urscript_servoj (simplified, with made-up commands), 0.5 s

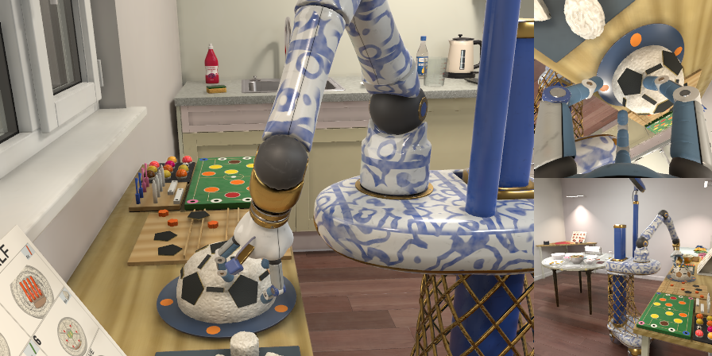R joints -52 36 3 111 -31 50 138, 357 253 104, 17 -39 -91, 46 -78 42, 66, tips 0 -40 146, 35 21 147, -36 20 147. Torso joints 577. Base. Camera 352 1041 536, -2 -95 -31, -100 3 -2
servoj([-0.9068, 0.6361, 0.0437, 1.9415, -0.5335, 0.8726, 2.4039])
rq_move(137)
set_thumb([0.000, -0.040, 0.146])
set_index([0.035, 0.021, 0.147])
set_middle([-0.036, 0.020, 0.147])
set_torso([0.577])
set_base([0.000, 0.000, 0.0000])

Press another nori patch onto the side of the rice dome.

servoj([-0.7163, 0.4639, 0.0971, 2.0805, -0.6086, 0.9298, 1.8316])
set_thumb([0.000, -0.041, 0.146])
set_index([0.036, 0.021, 0.147])
